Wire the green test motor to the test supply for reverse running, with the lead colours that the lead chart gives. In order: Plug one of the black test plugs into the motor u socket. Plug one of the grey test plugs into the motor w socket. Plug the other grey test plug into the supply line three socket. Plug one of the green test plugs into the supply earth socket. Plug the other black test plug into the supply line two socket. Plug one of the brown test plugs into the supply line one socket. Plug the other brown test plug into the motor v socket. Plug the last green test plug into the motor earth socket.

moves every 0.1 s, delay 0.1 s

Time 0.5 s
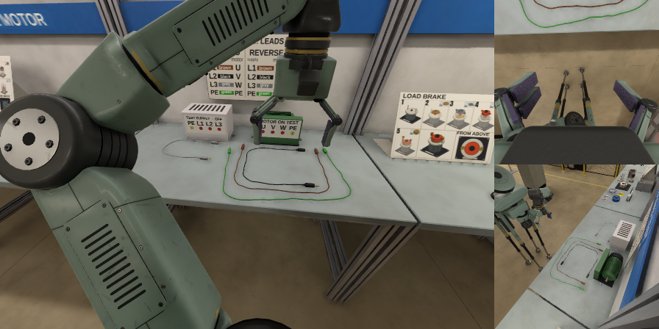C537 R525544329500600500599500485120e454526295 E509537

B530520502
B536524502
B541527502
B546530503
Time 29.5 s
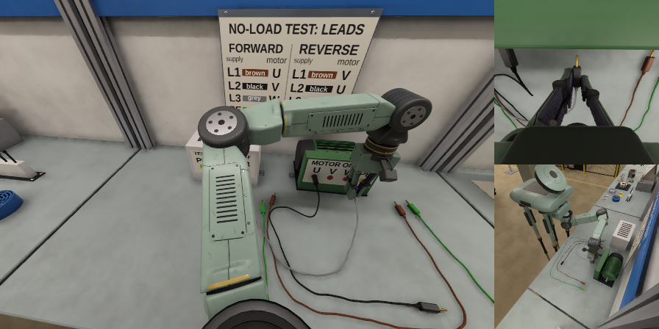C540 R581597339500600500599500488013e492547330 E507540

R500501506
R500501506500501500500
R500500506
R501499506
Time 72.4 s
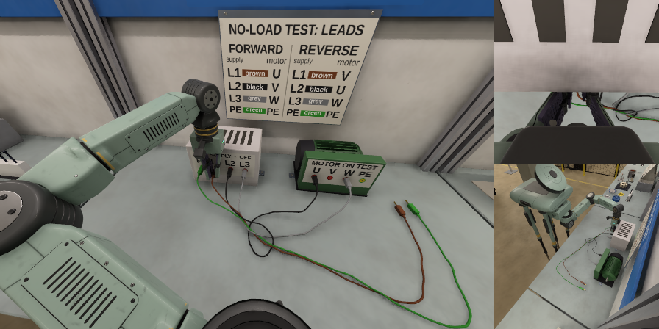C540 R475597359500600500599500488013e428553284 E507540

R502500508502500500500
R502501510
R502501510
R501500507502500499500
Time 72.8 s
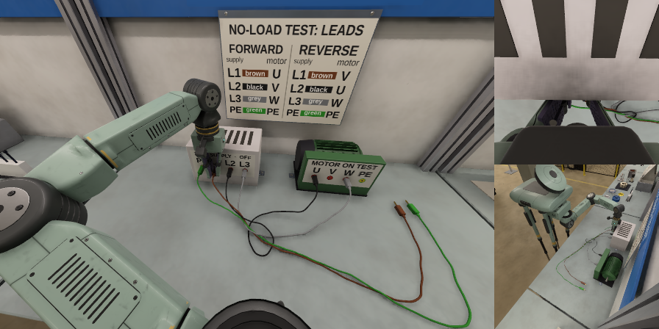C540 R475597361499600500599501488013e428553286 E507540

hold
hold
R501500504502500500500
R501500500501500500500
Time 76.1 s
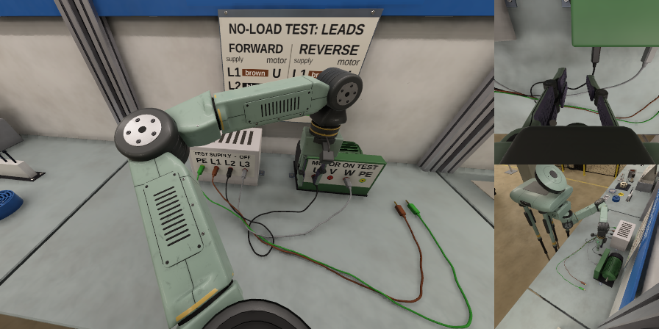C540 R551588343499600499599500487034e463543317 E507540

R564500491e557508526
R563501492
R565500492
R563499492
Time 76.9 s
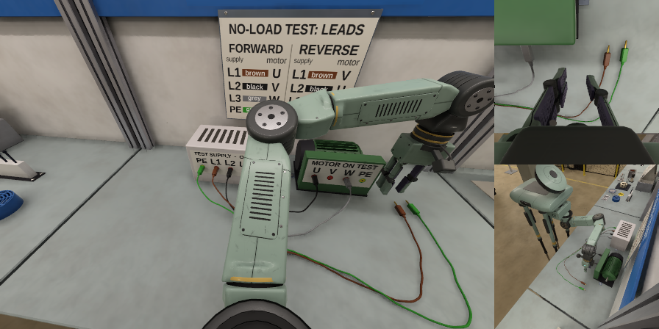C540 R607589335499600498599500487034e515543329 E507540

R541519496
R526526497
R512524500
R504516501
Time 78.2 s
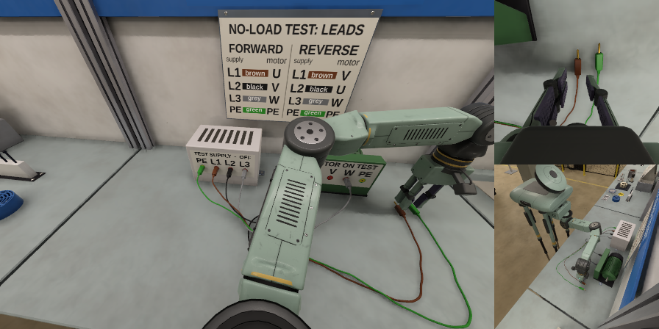C540 R623603334500600499599500487032e533551328 E507540

R501522501
R500520500
R500515501
R500509500
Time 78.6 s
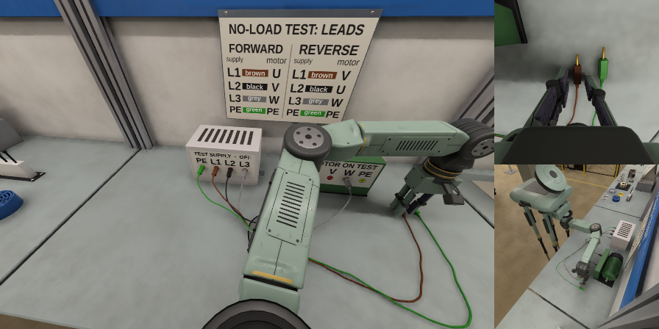C540 R624612334500600500599500488028e533555329 E507540

R500504500
hold
hold
R500500500500500500472
hold
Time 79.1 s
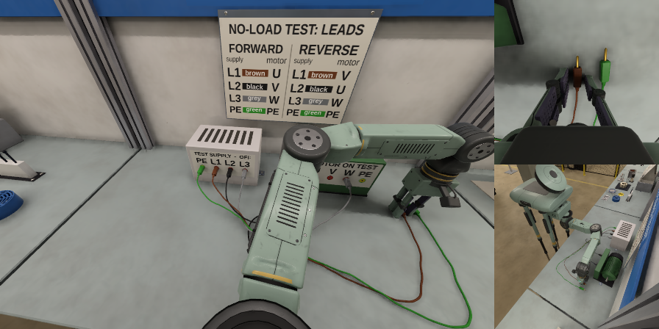C540 R624614334500600500599500488028e533556330 E507540

hold
hold
hold
hold
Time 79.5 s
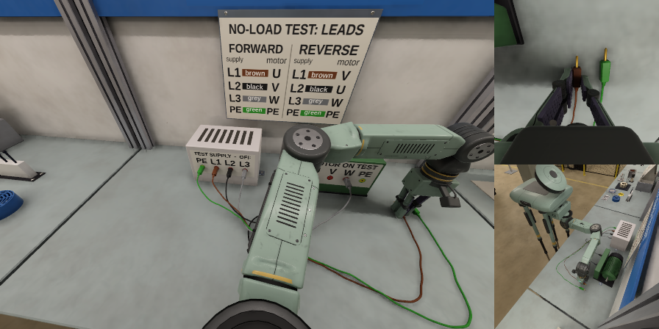C540 R624614334500600500599500488014e533556330 E507540

hold
hold
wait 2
R500497500
R500492500
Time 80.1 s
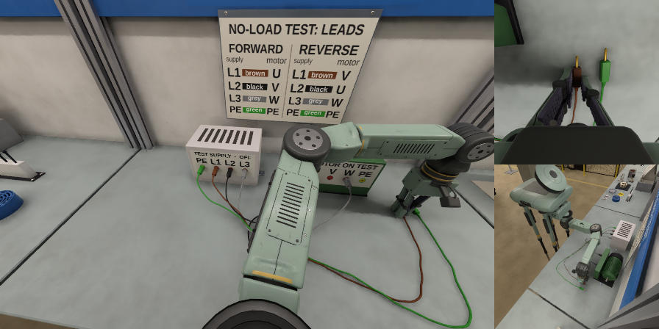C540 R624614334500600500599500488013e533556330 E507540

R499480500
R497468500
R487459500
R475458500
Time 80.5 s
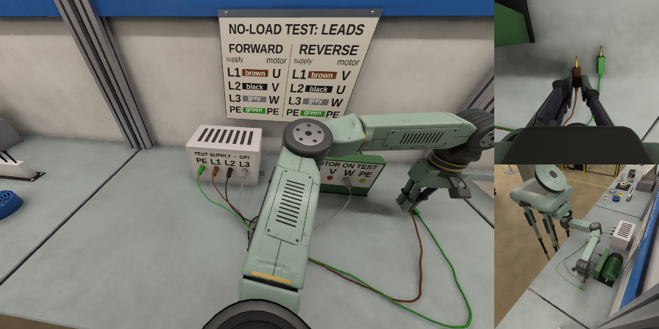C540 R622604334500600500599500488013e533553329 E507540

R461467500
R451477500
R446489500e448488502
R443496500
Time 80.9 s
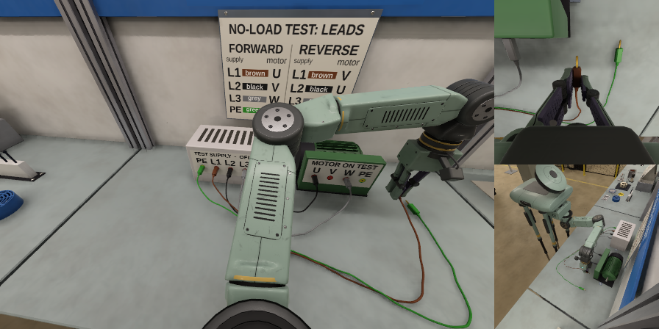C540 R605591334501600501599499488013e518545329 E507540

R442500499
R443501500
R448503502
R454507505
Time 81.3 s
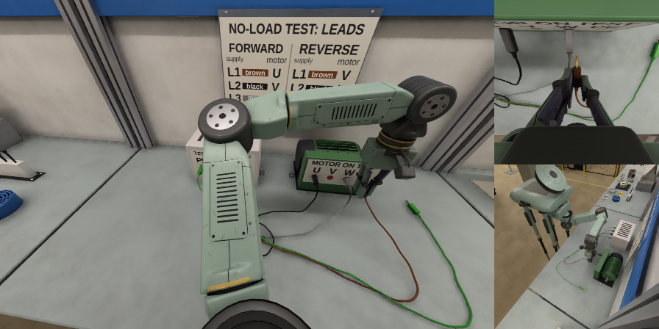C540 R581590334501600501599499488013e494543328 E507540

R468512510
R482516514
R494514513
R499509508
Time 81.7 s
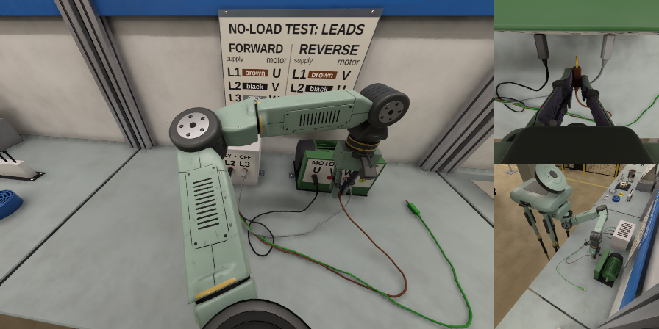C540 R569595338500600500599500488013e480546327 E507540

R500503503
R500501501
hold
hold
hold
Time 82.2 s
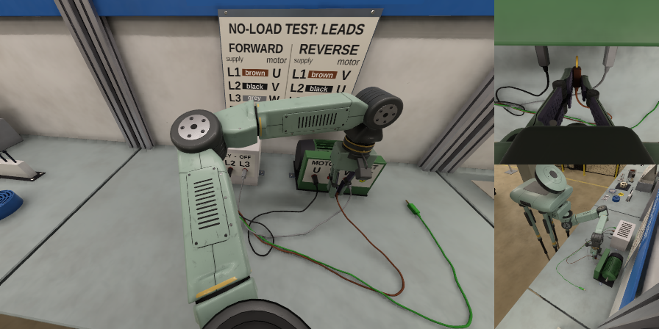C540 R569597340500600500599500488013e480548327 E507540

R500500503
R500500505
R500500506
R500500505
R500500505
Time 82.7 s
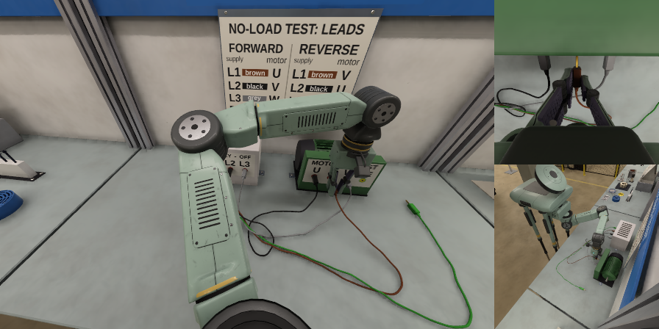C540 R569597342500600500599500488013e480548327 E507540

R501500506
R501500506
R501500506
R500500506
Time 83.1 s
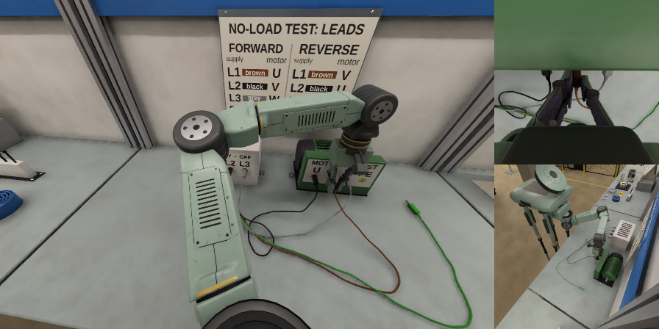C540 R569597344500600500599500488013e481548328 E507540

R500500506
R501500506
R501500506
R500500507
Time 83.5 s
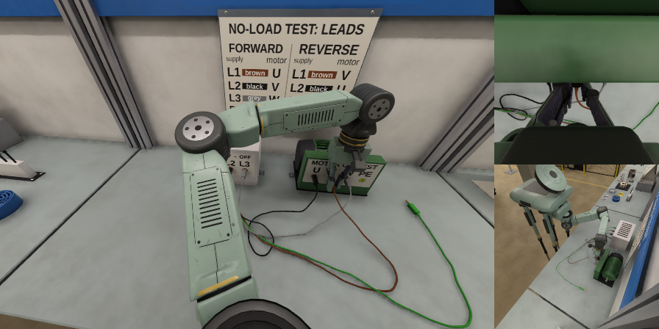C540 R569597346500600499599500488013e481549328 E507540

R500500508502500500500
R500501508
R501501508502499500500
R501501510
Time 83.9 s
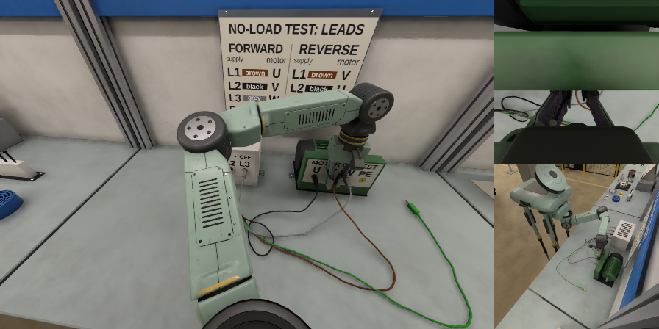C540 R569597348500600500599500487013e482549329 E507540

R501501511
R500501508502500500500
hold
hold
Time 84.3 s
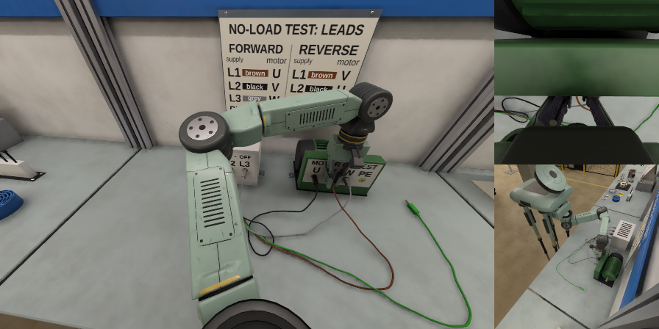C540 R570597350500600500599500488013e483549329 E507540

R500500504501500500500
R499500501500500500500
R499500499
R499500498
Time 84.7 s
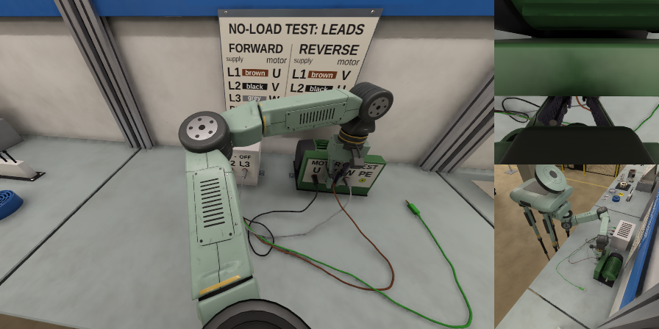C540 R570597349500600500599500488013e483549329 E507540

hold
hold
hold
R500500500500500500500
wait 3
R500500499500500500521
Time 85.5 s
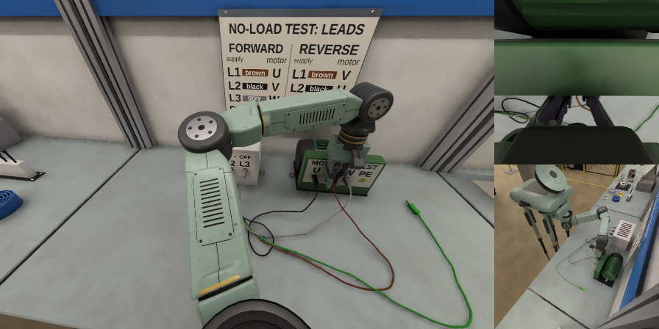C540 R570597349500600501599500488013e483549329 E507540

hold
hold
hold
hold
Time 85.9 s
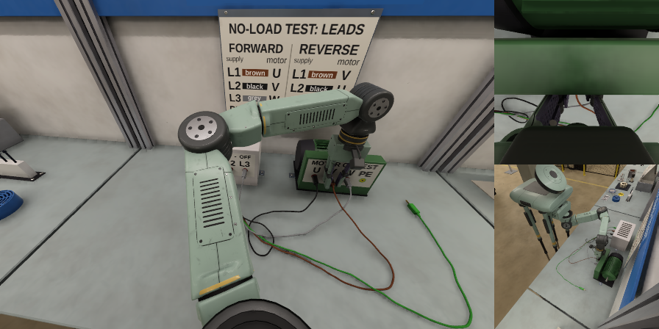C540 R570597349500600501599500488028e482549329 E507540

hold
R500499499
R499496496499500500500
R499491491
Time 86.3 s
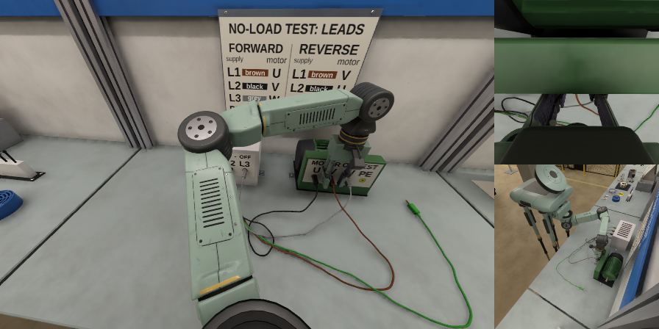C540 R570597349500600500599500488034e482549328 E507540

R500484484
R507481482500499500500
R522485485
R539492489499498500500
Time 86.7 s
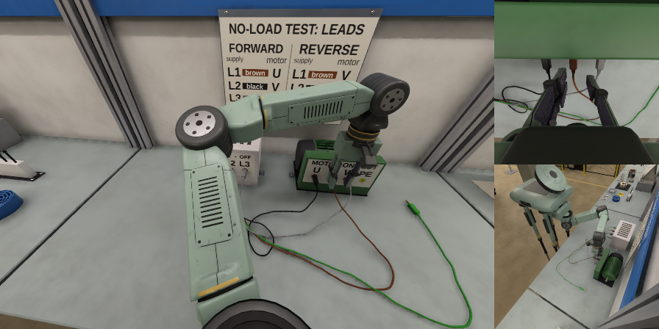C540 R572590342500600500599500488034e483546327 E507540

R553498492499497500500
R561500494500497500500
R565500494
R566500494501498500500
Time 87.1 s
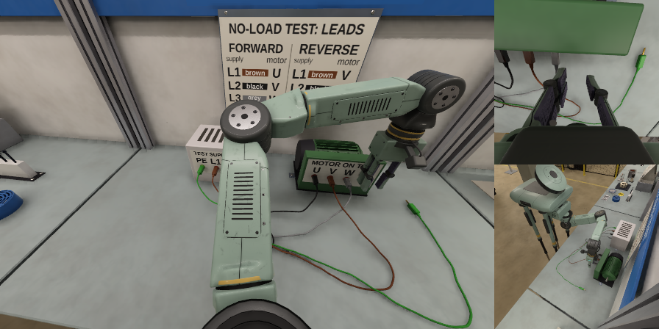C540 R595589339499600499600500492034e503544330 E507540

R565501495501497499500
R564504495500497499500
R557511495500497499500
R547518496501498499500
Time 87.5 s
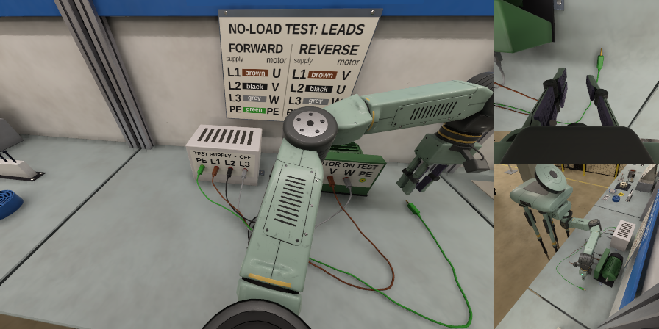C540 R622590337499600498600501496034e532545326 E507540

R531525497
R516526499501499499500
R506519501
R502510501
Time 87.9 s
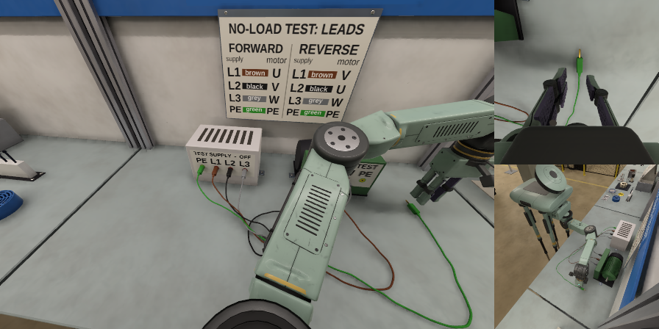C540 R634599336499600498600501498034e546551322 E507540

R500504500
hold
hold
R501504500
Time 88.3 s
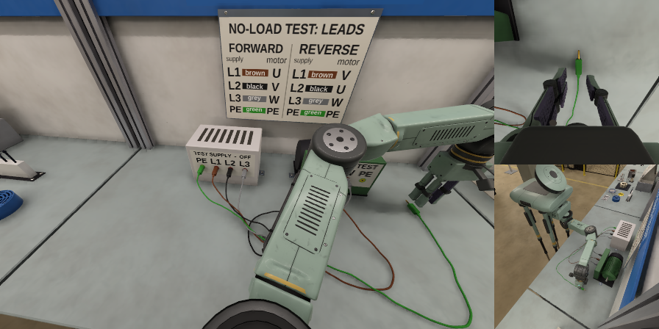C540 R634601336500600499600500498034e546552323 E507540

R501509500501500500494
R502516499
R502520499
R502520500
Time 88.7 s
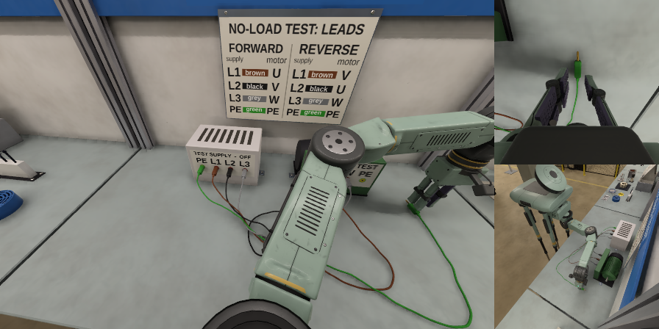C540 R635606335500600500600500498028e546554324 E507540

R501519500
R500514500
R500508500
R500504500
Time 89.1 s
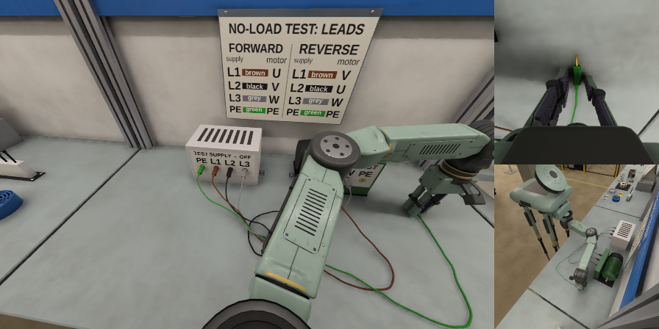C540 R635613335500600500600500498028e546558325 E507540

hold
hold
R500500500500500499472
hold
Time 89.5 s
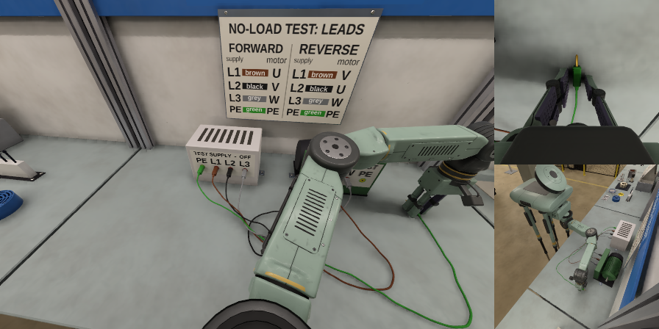C540 R635614335500600500600500498028e546558325 E507540

hold
hold
hold
hold
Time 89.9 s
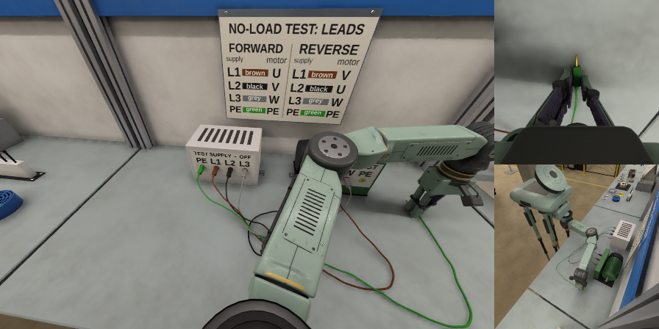C540 R635614335501600500600499498014e545558325 E507540

hold
hold
R500497500
R500492500
